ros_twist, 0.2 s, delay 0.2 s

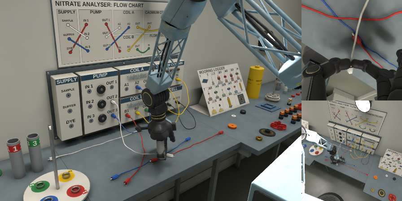R 616 27 49, -10 -14 -98, 61 -79 5, 0, tips 0 -14 157, 30 114 165, 0 8 160, -30 113 167. Base. Camera 13 701 652, 67 -65 -37, -68 -73 3

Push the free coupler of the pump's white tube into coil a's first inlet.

twist: {linear: {x: 0.081, y: 0.025, z: 0.196}, angular: {x: 0.13, y: -0.03, z: 1.19}}
gripper: {position: 0.000}
thumb: {thumb_x: 0.000, thumb_y: 0.000, thumb_z: 0.000}
index: {index_x: 0.000, index_y: 0.000, index_z: 0.000}
middle: {middle_x: 0.000, middle_y: 0.000, middle_z: 0.000}
ring: {ring_x: 0.000, ring_y: 0.005, ring_z: -0.002}
cmd_vel: {linear: {x: 0.000, y: 0.000}, angular: {z: 0.00}}
